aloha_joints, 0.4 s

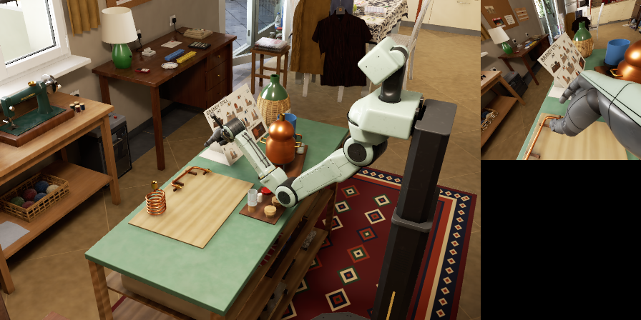R joints 12 36 94 -25 -85 89, 792 -228 224, 70 6 -71, -3 -99 -11, 27, tips 20 24 149, 20 88 150, 8 53 90, -13 48 80. Torso joints 587. Base. Camera -153 1449 1314, 37 -77 -52, -90 -44 1
[0.213, 0.620, 1.648, -0.440, -1.482, 1.555, 0.23, 0.020, 0.024, 0.149, 0.020, 0.088, 0.150, 0.008, 0.053, 0.090, -0.013, 0.048, 0.080, 0.587, 0.000, 0.000, 0.000]

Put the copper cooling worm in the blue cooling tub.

[0.096, 0.524, 1.711, -0.391, -1.334, 1.550, 0.23, 0.020, 0.024, 0.148, 0.020, 0.088, 0.150, 0.007, 0.053, 0.089, -0.013, 0.048, 0.080, 0.587, 0.000, 0.000, 0.000]
